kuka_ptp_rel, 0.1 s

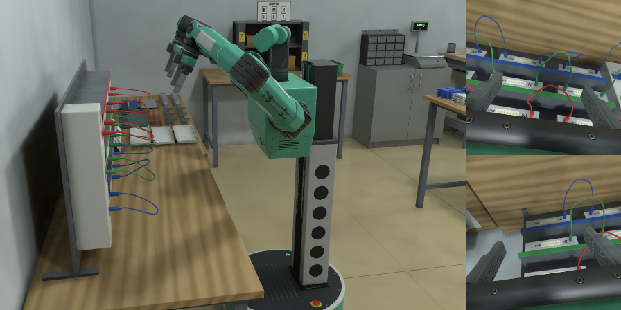R joints 134 46 -91 115 -73 96 -111, 485 -189 458, 43 -1 -90, -1 100 -1, 110. L joints 135 41 -91 114 -73 94 -107, 486 150 464, 44 -1 -90, 0 100 -1, 110. Torso joints 563. Base. Camera 622 1911 822, -18 -92 -33, -98 19 0

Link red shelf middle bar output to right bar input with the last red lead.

; hold
